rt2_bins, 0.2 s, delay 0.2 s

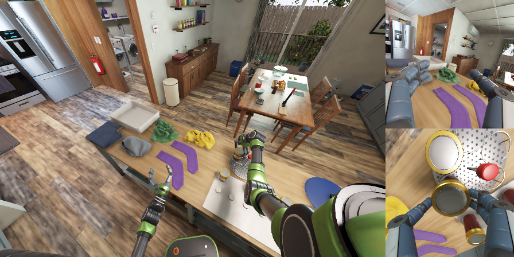R 638 -431 1012, -1 0 -100, -94 -34 1, 64, tips 0 -40 145, 12 42 147, -12 42 147. L 499 144 1113, 98 15 17, 13 -99 11, 76, tips 0 47 145, 12 -46 147, -12 -47 147. Base. Camera 114 -11 1834, 70 -8 -71, -11 -99 0

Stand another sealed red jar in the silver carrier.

0 127 128 119 128 128 128 155 128 128 128 128 128 128 128 128 128 128 128 128 128 128 128 100 128 128 128 128 128 128 128 128 128 128 128 128
